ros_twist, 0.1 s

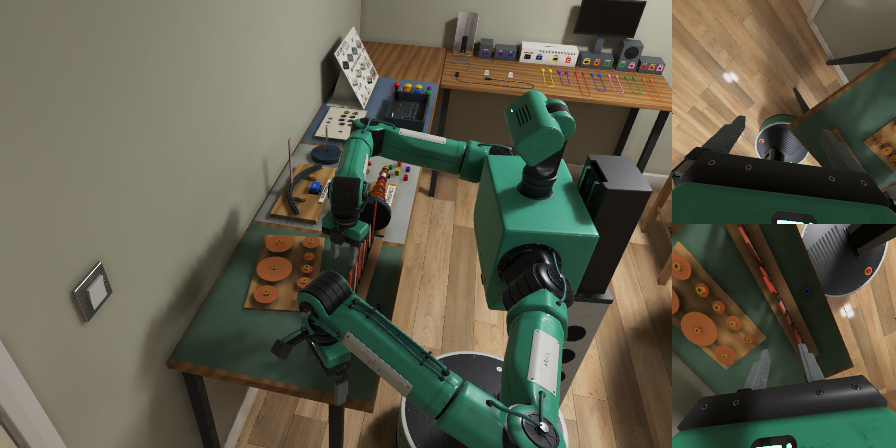R 498 47 217, 1 -1 -100, -89 45 -1, 41. L 499 457 284, 0 0 -100, 55 -84 0, 110. Base. Camera 424 1045 1116, 8 -78 -62, -99 -10 1

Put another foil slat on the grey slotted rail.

right_twist: {linear: {x: -0.032, y: 0.086, z: -0.004}, angular: {x: -0.02, y: 0.01, z: 0.83}}
right_gripper: {position: 0.041}
left_twist: {linear: {x: 0.001, y: 0.003, z: -0.002}, angular: {x: 0.00, y: 0.00, z: 0.00}}
left_gripper: {position: 0.110}
cmd_vel: {linear: {x: 0.000, y: 0.000}, angular: {z: 0.00}}
